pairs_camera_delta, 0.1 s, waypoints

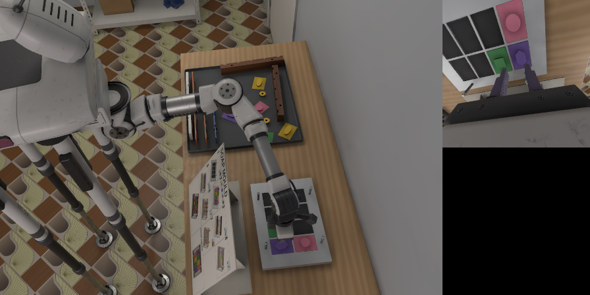R 195 278 1294, 8 57 82, 7 82 -57, 35. Base. Camera 1336, -7 -56 -82

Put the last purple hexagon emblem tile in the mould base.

position x=-22 y=-68 z=+44 rotation rx=+0.2 ry=+2.4 rz=+3.8 grip=+4 | base forward=+0 left=+0 turn_left=+0.0
